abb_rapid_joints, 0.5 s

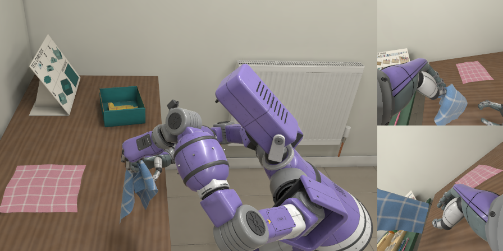R joints 61 57 -30 130 36 -31 110, 533 -83 156, 25 94 -22, 97 -26 1, 34, tips 15 22 124, 21 71 126, 4 71 125, -13 72 121. L joints 154 40 -76 98 85 -87 83, 558 76 361, 10 -41 -91, -97 -23 -1, 0, tips 18 -37 124, 22 -51 126, 8 -48 125, -13 -47 122. Torso joints 275. Base. Camera 520 969 1051, -10 -84 -54, -99 8 6
T_ROB_R: MoveAbsJ [60.6,57.2,-30.5,130.4,36.4,-30.7,110.2], vmax, fine, tool0;
T_ROB_R: g_MoveTo 33.9;
T_ROB_R: Set_thumb [15.0,22.2,124.3];
T_ROB_R: Set_index [20.9,70.9,125.7];
T_ROB_R: Set_middle [4.1,71.4,125.1];
T_ROB_R: Set_ring [-12.6,72.1,121.4];
T_ROB_L: MoveAbsJ [153.8,39.5,-76.1,98.2,85.3,-86.7,82.7], vmax, fine, tool0;
T_ROB_L: g_MoveTo 0.0;
T_ROB_L: Set_thumb [17.6,-36.6,124.0];
T_ROB_L: Set_index [22.3,-50.7,125.8];
T_ROB_L: Set_middle [7.8,-47.8,124.7];
T_ROB_L: Set_ring [-12.5,-46.6,121.8];
Set_torso [275.0];
Set_base [0.0,0.0,0.0];

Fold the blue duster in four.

T_ROB_R: MoveAbsJ [52.2,46.2,-24.0,134.9,19.5,-40.1,117.0], vmax, fine, tool0;
T_ROB_R: g_MoveTo 33.6;
T_ROB_R: Set_thumb [14.5,22.2,124.0];
T_ROB_L: MoveAbsJ [157.4,34.2,-78.7,99.6,79.9,-97.6,103.6], vmax, fine, tool0;
T_ROB_L: Set_thumb [19.5,-67.6,108.9];
T_ROB_L: Set_index [18.6,-28.9,115.1];
T_ROB_L: Set_middle [4.4,-39.9,119.9];
Set_base [0.0,-0.2,0.0];
